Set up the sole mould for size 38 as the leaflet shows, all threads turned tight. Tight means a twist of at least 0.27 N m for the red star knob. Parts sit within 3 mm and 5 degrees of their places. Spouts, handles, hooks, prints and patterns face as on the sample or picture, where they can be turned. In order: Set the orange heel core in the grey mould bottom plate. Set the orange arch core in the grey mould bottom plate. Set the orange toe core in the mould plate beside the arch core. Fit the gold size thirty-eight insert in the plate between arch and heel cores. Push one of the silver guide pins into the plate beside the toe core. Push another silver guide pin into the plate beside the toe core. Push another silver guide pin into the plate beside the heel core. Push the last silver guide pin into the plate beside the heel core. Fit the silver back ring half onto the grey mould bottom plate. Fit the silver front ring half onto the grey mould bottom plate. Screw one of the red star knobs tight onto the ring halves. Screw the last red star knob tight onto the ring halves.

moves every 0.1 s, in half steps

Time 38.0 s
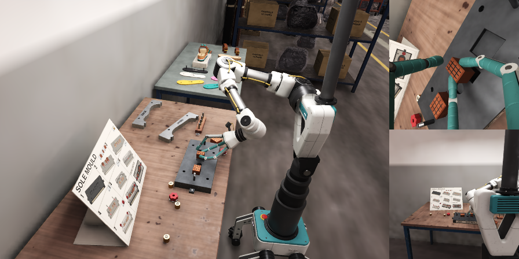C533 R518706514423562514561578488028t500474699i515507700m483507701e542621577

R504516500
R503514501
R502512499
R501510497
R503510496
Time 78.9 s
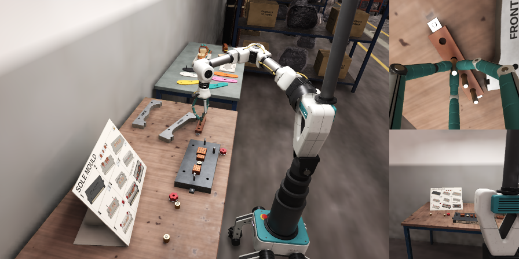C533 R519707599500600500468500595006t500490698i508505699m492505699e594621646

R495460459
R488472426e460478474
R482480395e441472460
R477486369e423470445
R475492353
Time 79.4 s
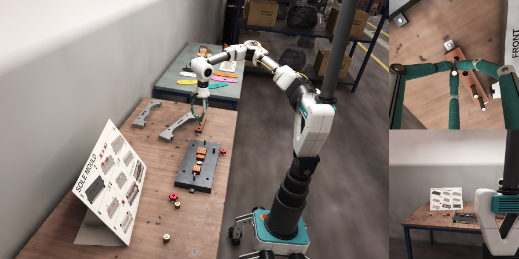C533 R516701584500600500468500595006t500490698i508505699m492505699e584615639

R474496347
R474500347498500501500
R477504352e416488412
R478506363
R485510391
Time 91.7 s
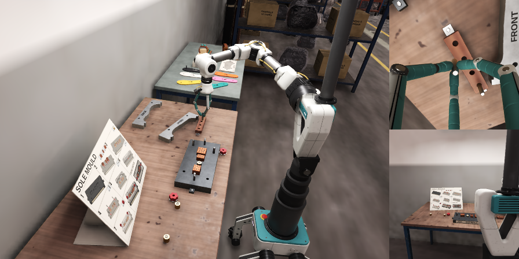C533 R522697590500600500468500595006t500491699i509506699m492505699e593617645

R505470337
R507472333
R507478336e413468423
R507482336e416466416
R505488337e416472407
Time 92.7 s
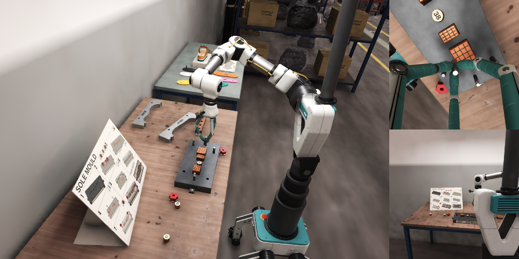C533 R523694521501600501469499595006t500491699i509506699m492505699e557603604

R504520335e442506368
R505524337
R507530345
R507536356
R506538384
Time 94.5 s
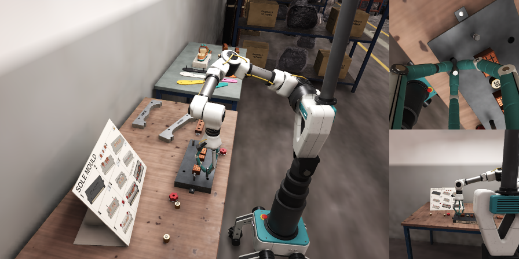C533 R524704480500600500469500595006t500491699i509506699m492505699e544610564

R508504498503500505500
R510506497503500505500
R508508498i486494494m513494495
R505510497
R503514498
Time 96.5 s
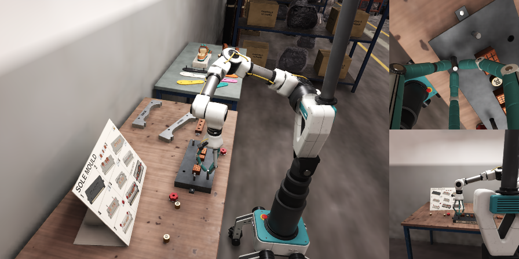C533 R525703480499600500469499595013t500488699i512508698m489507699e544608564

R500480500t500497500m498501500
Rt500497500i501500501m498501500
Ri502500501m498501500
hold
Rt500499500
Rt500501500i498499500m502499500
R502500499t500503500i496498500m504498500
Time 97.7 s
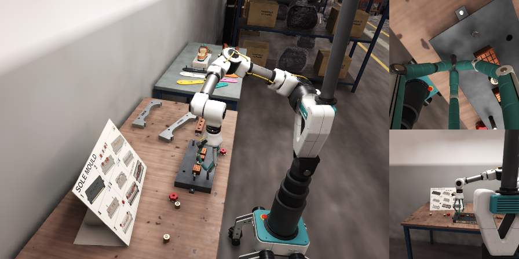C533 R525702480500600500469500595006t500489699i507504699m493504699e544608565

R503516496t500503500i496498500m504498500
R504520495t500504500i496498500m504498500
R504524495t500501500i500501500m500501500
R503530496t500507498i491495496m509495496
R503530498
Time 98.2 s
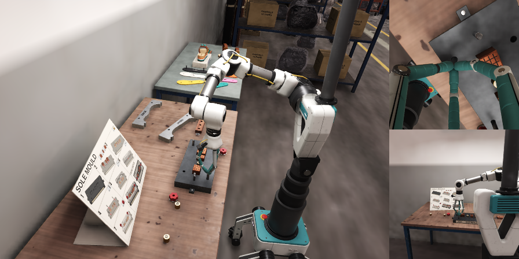C533 R525705480500600500469500595000t500493699i506503699m495503699e544610564

R502530499t500506498
R503530498t500505498
R502534499
R502534499
hold
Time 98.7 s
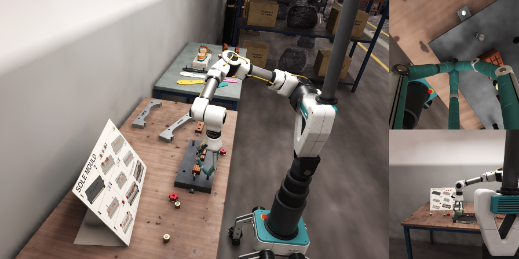C533 R525707480500600499469501595001t500493698i506503698m494503698e543611564

R502518499
R502506499
R502504499
hold
hold
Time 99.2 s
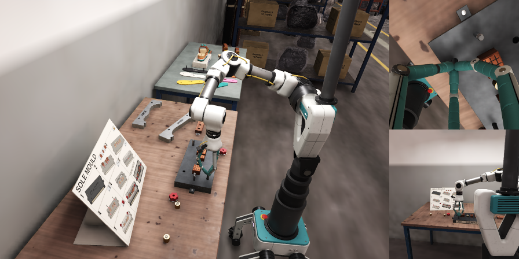C533 R525707480500600500469500595000t500493699i506503699m495503699e543611564

hold
R502504499t500503499i495497498m505497498
R502496499t500499500i499500500m501500500
R502480499i501501500m499501500
R501462502t500498500i502501500m498501500
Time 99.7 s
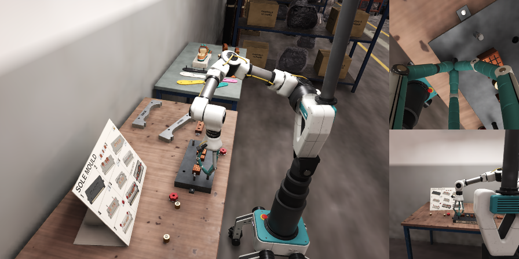C533 R525706480501600500469500595001t500492699i506503699m494503699e544610564

R503454517t500497500i503502500m497502500
R504456539t500491500i508505500m492505500
R503466574t500486501i512507501m487507501e516474574
R500476606i511506501m489506501
R501484632
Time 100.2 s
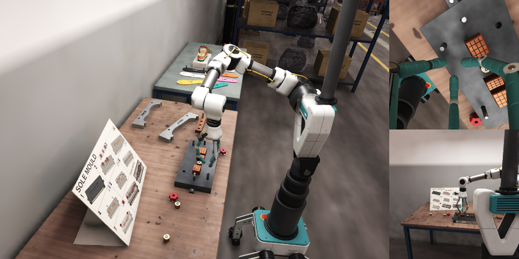C533 R525698491500600500469500595030t500478699i518510699m481510700e546605575

R501492649t500498500
R500498656
R500500656e554508637
R502502655e562510630
R502502655e570510626
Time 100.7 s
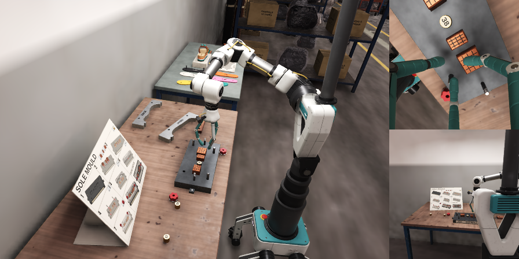C533 R524697523500600499469501595034t500476699i520512700m480511700e556605605

R502504655
R502506655
R500508656
R500506656e591528600
R500506656
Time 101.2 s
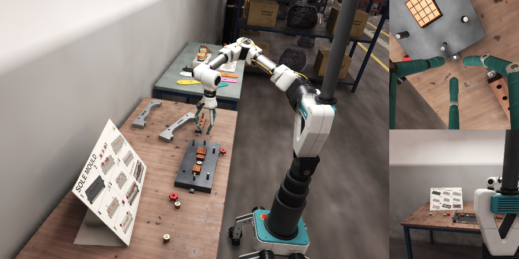C533 R524699557500600499469501595034t500476699i520512700m480511700e574610629

R500506656
R502508655
R500508656e588536563
R500508656e586534555
R499506654e581532546
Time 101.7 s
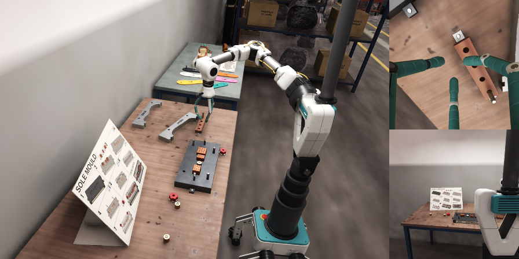C533 R524701590500600499469501595034t500476699i520512700m480511700e594617645

R503506648e572532538
R502506634
R501504607503498501500
R503502579
R501500543
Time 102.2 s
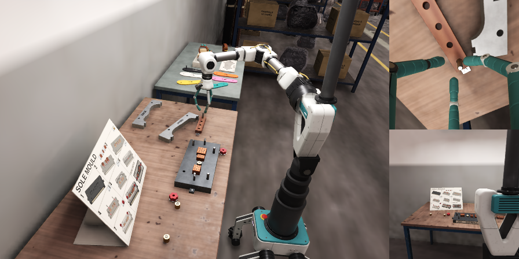C533 R524703617500600499468501595034t500476699i520512700m480511700e606623651

R501498518
hold
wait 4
R503496496
hold
hold
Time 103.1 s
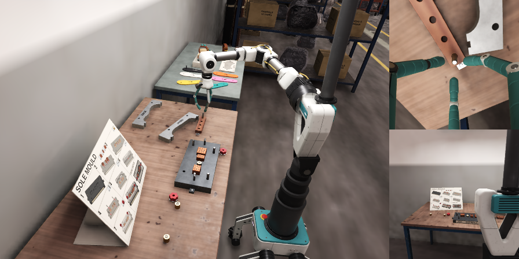C533 R524703620500600500468500595034t500476699i520512700m480511700e607623652

R501506497t500505500i495498500m504498500
R501520497
R502538499500502500500t500501499i498499499m502499499
R502548499t500505499i493496498m508496498
R502546499t500501500i500499500m501500500
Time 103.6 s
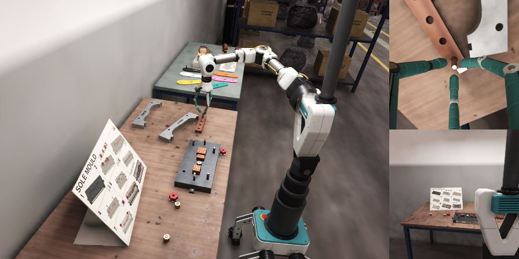C533 R523709620500600500469500595020t500483699i513508698m486508698e606625652

R502538499
R502522499
hold
hold
R503498496
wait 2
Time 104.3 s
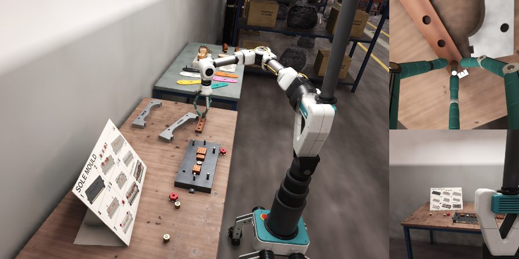C533 R523713620500600500469500595024t500482699i516509699m484509699e606626652

Rt500505500i496498500m504497500
Rt500509500
Rt500504500i496498500m504497500
Rt500504500i496498500m504498500
Ri496498500m504498500
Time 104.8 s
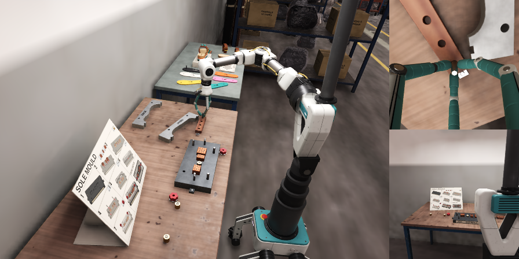C533 R523713620500600500469500595010t500489699i510506699m490506700e606626652

Ri497499499m503499499
Rt500505498i493496497m508496497
Rt500509496i488493494m512493494
Rt500510496i488493495m513493495
Ri488493495m512493495
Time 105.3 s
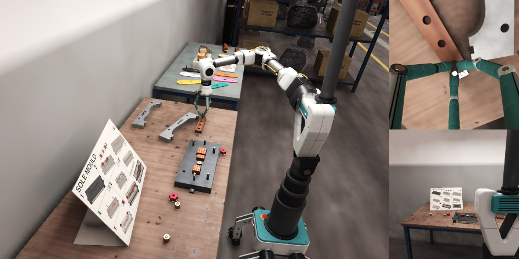C533 R523713620500600500469500595006t500491698i509505698m491505699e606626652

hold
Rt500508497
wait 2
R502482499
R502466499
R501450497e506484499
R502444495
R498446480
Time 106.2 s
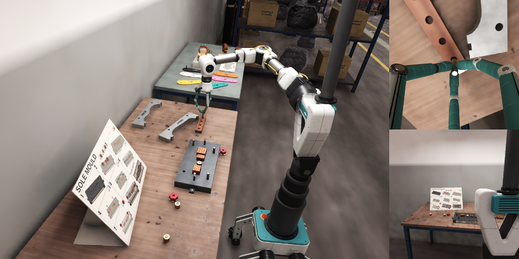C533 R523708620500600500469500595006t500491698i509505698m491505699e606624652

R495452459
R489458428
R482464398
R475470374e429468464
R474474359e419462454
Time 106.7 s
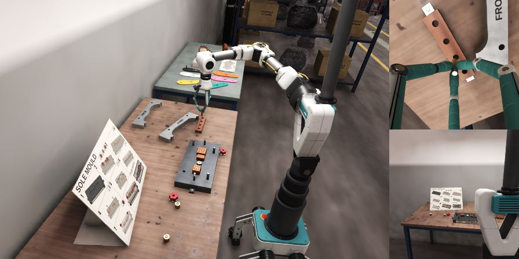C533 R520699605500600500469500595006t500491698i509505698m491505699e598619648

R473476354e416466448
R474478352e415468442
R474480352e413472434
R474484352e413472427
R474484352e416478423
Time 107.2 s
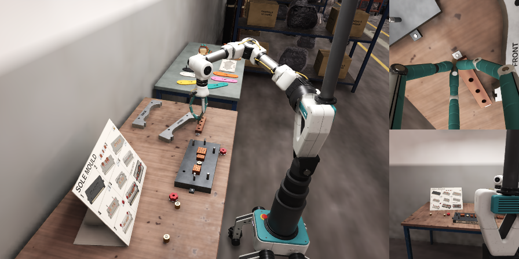C533 R515695577500600501469500595006t500491698i509505698m491505699e579611634

R474486352e416482416
R473488350e418482406
R474494352e422486402
R472498353e426492397
R474502352498498501500e431498394
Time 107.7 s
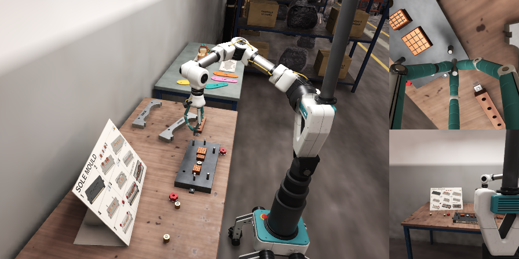C533 R508694543501600501469500595006t500491698i509505698m491505699e561607613

R474510352
R474518352
R472524353
R473528354
R476530360e458528377
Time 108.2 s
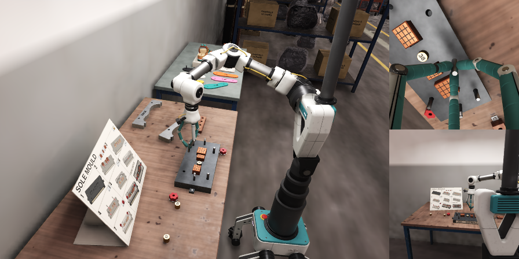C533 R502698512501600500468500595006t500491698i509505698m491505699e547609587

R479532369e468528382
R482528395
R487524424
R494514457
hold
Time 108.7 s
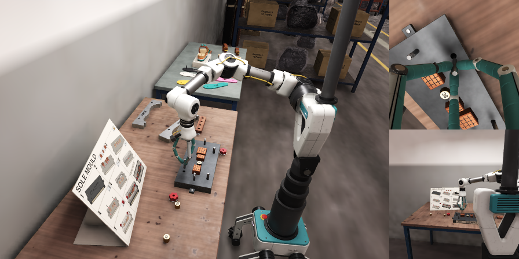C533 R498704491501600500468500595006t500491698i509505698m491505699e543614567

hold
R502498499
hold
hold
Ri488494495m512492494
hold
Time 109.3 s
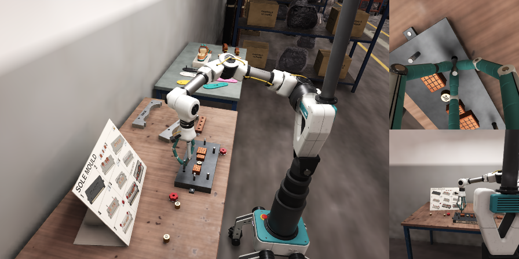C533 R498704491500600500468500595006t500491698i509505698m491505699e543614567

R503498501
hold
hold
hold
hold
R502506495503500501500
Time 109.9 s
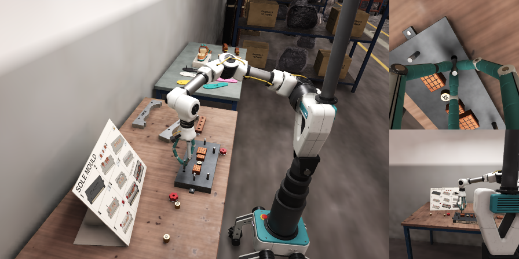C533 R498704491500600500468500595006t500491698i509505698m491505698e543614567

R501512493
R502518495
R503518496501500502500m513493495
R503518498
R503514498
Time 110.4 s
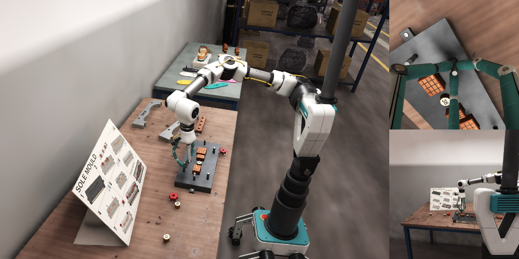C533 R498707491500600501468499595006t500491698i509505698m491505698e542616566

R501508497
hold
hold
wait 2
R501500497t500504499i494497498m506497498
R501496497t500500501i500500501m500500501
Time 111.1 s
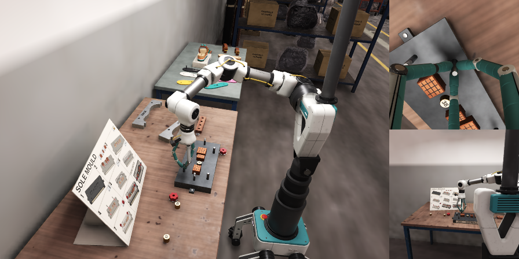C533 R498708491500600501468499595007t500491698i509505698m491505698e542616566

R501484497t500499500i501500500m499500500
R502470499t500499500i501501500m499501500
R503460501t500498499i502501499m499501499
R503460501t500498499m499501499
R503474501
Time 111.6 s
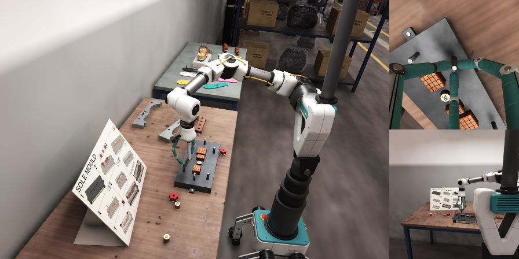C533 R498704491499600501468499595012t500489698i511506698m489506699e543614566

Rt500497501i501501501m498501501
Ri502501501m498501501
Rt500497501i502501501m498501501
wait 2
R501500497499500498500t500504500i496498500m504498500
hold
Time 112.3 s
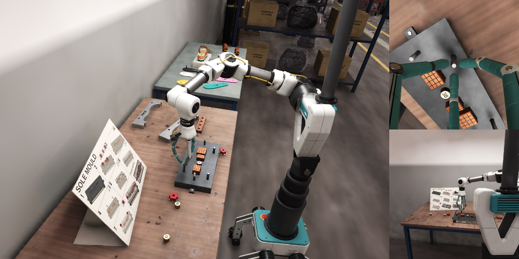C533 R498702491500600501468499595017t500485699i513507699m487507699e543613567

Rt500504500i496498500m504498500
R503502498t500504500i496498500m504498500
R503506498i496498500m504498500
R503510498t500504500i496498500m504497500
R502516499t500504500i496497500m504497500
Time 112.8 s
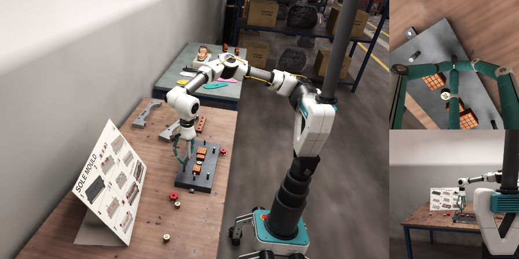C533 R498703491500600500468500595002t500492699i506504699m494504699e543614567

R503518498t500504500i501500500m500499500
R503524498t500506498i491495496m509495496
R503528496500500500500
R501530497
R502530499
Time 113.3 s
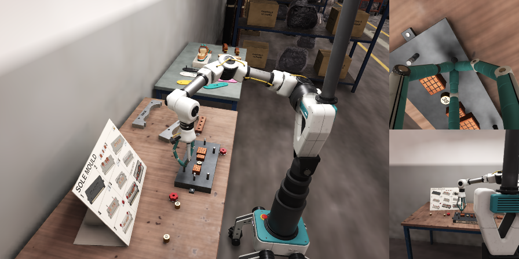C533 R498706491500600500468500595000t500494699i506504699m495503699e542616566

R502530499
R504532500
R502534499
R502530499
R502518499
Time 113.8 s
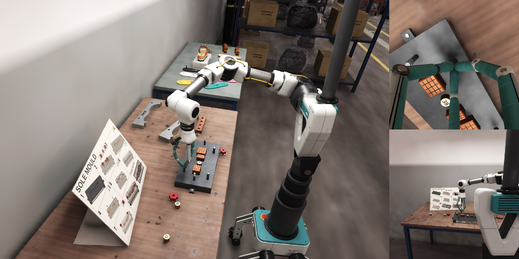C533 R498707490500600499468500595001t500493699i506504698m494504698e542617566

R502506499
R502504499
R503504501
hold
hold
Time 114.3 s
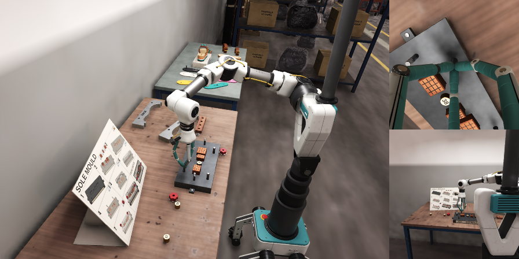C533 R498707491500600500468500595000t500493699i506504699m495503699e542617566

hold
R502502499t500503499i496497499m504498499
R503496501t500500499i499500500m500500501
R503488517500498500500t500499500i501501500m499501500
R506478540500496500500t500498501i502501500m499501500
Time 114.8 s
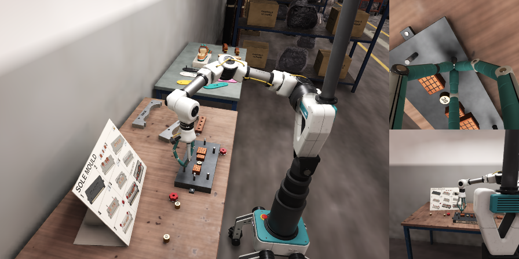C533 R498706492500600500467500595002t500492699i506504699m494504699e542616567

R508472576500492500500t500497501i502501500m498501500e515474572
R512472608500490500500t500497500i503502500m496502500
R514478635500486500500t500491500i508505500m491505500
R515484650500484500500t500486500i513507500m487507500
R516490656502484499500t500483500i516508500m485509500
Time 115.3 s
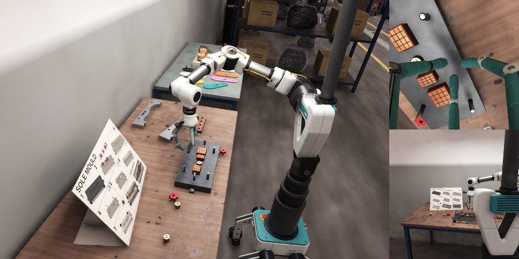C533 R500701517499600499459500591029t500478699i518511699m482510699e547611589

R516492656502484499500t500483500i516509500m484509500
R516496656502484499500t500483500i515509500m485509500e559506621
R516500656501484497500t500483500i515509500m485509500e563510616
R516502656502482499500t500484500i514508500m485508500e569512610
R516504656502482499500e573518606
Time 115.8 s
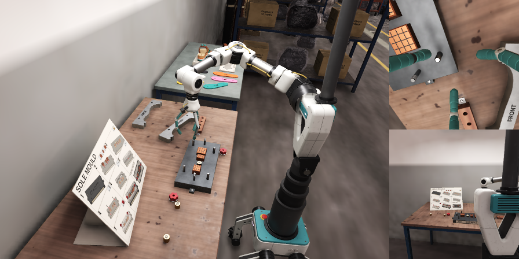C533 R503701551500600500448500586085t500450699i542524699m458524699e560612615

R517508658502484499500m495503500e576522599
R517510658502484499500e579522591
R516510659502484499500e578524582
R516512656502484499500e579524575
R516514656500484500500e577530567
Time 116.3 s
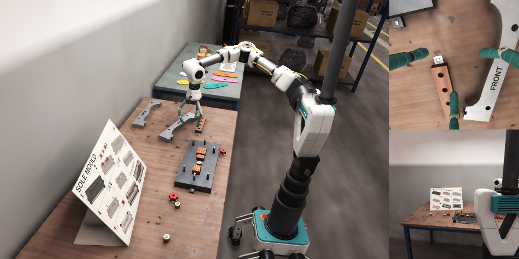C533 R506704585500600499438500579090t500448699i544526699m455526699e577617634

R515514657500484500500e574528559
R515514657502484499500
R516514656502484499500
R516514656502482499500
R516514656503484501500
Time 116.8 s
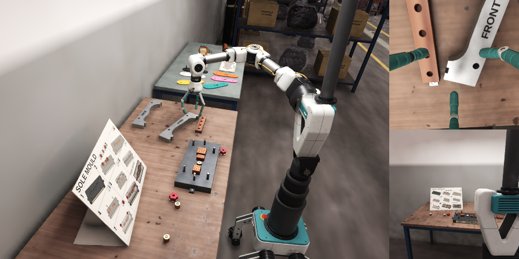C533 R509707619501600499429501570090t500448699i544526699m455526699e592623645

R515512650503484501500
R516512638503486501500e536516519
R513510610502488499500
R510508579500492500500
R506502543
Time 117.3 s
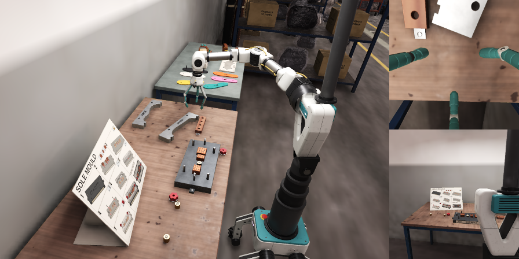C533 R511710644501600499423501564090t500448699i544526699m455526699e600626649

hold
R502496503503498501500
hold
hold
R503498496
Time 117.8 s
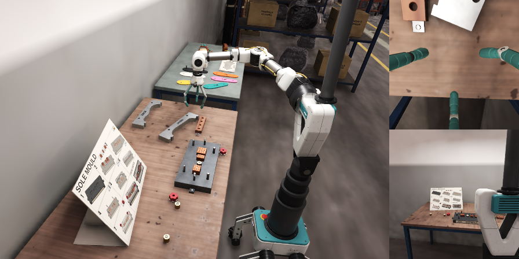C533 R511710646500600500423500563090t500448699i544526699m455526699e600626650

B501497503
B505489512
B512477526
B518465539
B523456549
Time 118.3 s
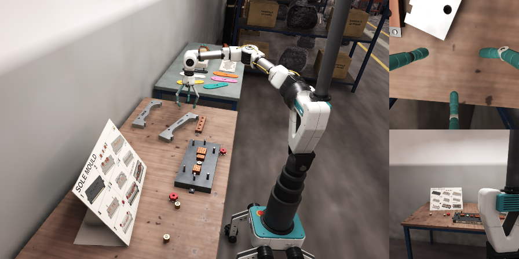C533 R495710644500600501417500556090t500448699i544526699m455526699e587627655

B527449557
B530446563
B532445565
B531447564
B529451559
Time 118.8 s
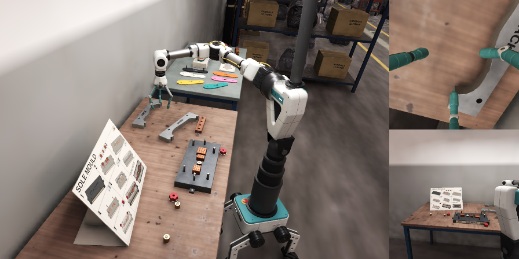C533 R452711636501600500407501536090t500448699i544526699m455526699e540627667

B525457552
B520465542
B513475530
B507486516
hold
